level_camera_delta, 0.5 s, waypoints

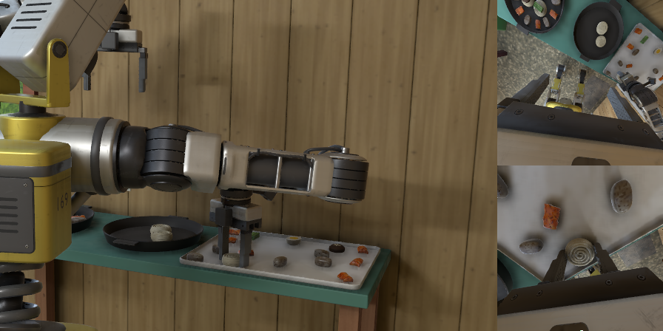R -18 403 1285, 0 100 0, 72 0 -69, 51. L -290 50 1369, 0 100 0, 100 0 -7, 110. Base. Camera 422, 1 16 99, 100 -3 0

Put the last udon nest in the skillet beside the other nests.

R495480505500502500498 B500500500
